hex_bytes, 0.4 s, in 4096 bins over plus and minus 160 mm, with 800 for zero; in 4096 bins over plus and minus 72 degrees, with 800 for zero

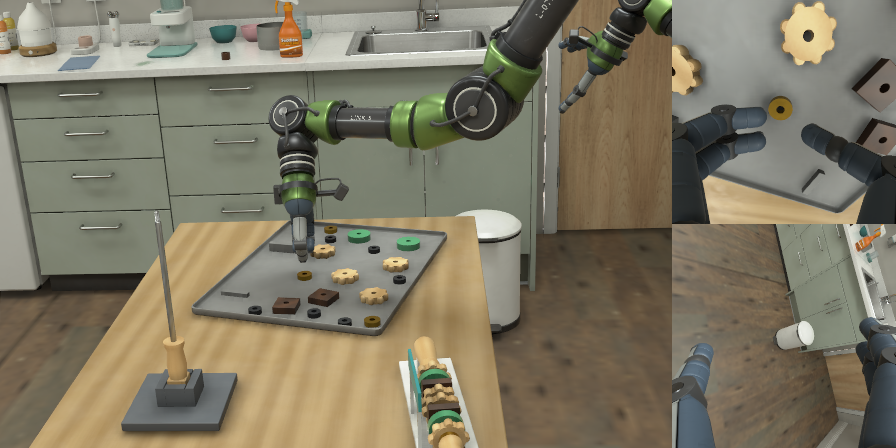R 457 435 1961, -45 54 71, 19 -72 67, 126, tips 0 -75 146, 12 74 147, -12 74 147. L -93 630 1521, 0 100 -1, 1 -1 -100, 27, tips 0 23 129, 12 -22 131, -12 -22 131. Base. Camera 675, -2 35 94, 100 6 0

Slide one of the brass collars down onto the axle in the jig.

7FC8027FF800800800000800800800800800800800800800805801824800800800C83800800800800800800800800800800800800
